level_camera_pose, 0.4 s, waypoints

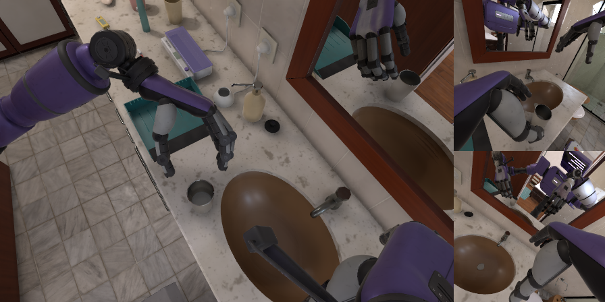R 223 490 35, 0 100 0, 86 0 52, 168, tips 26 -19 216, 37 182 218, 7 183 219, -22 184 213, -49 181 180. L -55 652 310, 13 68 -72, -99 1 -17, 109, tips 26 -14 218, 37 -150 219, 7 -150 219, -22 -151 213, -48 -154 192. Camera 780, 3 88 47, 100 -4 0
R556623259500600500586500552168t500500500i500500500m500500500r500500500l500500500 L486663327513568428401501483109t500500500i500500500m500500500r500500500l500500500

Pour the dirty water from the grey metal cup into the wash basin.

L486664327512568428401500483108t500498500i500501500r500502500l500502500
